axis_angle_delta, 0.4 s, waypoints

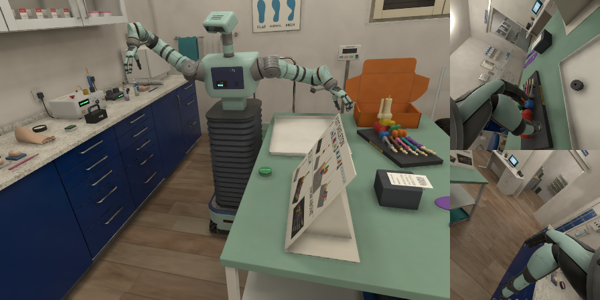R 391 -401 396, 0 0 -100, 100 0 0, 81, tips 13 -10 103, 18 89 104, 3 90 105. L 256 616 156, -1 32 -95, -75 -63 -20, 45, tips 12 -11 104, 18 -68 105, 3 -68 105. Base. Camera 1639 436 600, -86 -27 -44, -27 96 -8

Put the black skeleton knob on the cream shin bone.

right position: 0.1 0.1 0.0; rotation: -0.24 0.97 0.05 0.1; thumb: 0.0 0.0 0.0
left position: 10.1 -2.4 -8.8; rotation: -0.97 0.02 -0.24 19.3; gripper: 4.5; thumb: 0.0 0.0 0.0; index: 0.0 0.0 0.0; middle: 0.0 0.0 0.0
base: 0.0 0.0 0.0
